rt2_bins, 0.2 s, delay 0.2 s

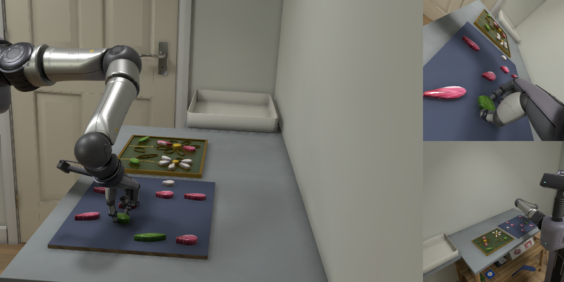R -51 -537 26, 0 0 -100, 99 -11 0, 14, tips 13 20 104, 13 57 105, 5 37 59, -8 34 52. Base. Camera -894 -1115 520, 87 38 -30, 42 -91 5

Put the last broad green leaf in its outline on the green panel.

0 146 137 135 128 128 156 255 128 128 128 129 127 127 128 128 127 128 128 127 128 128 128
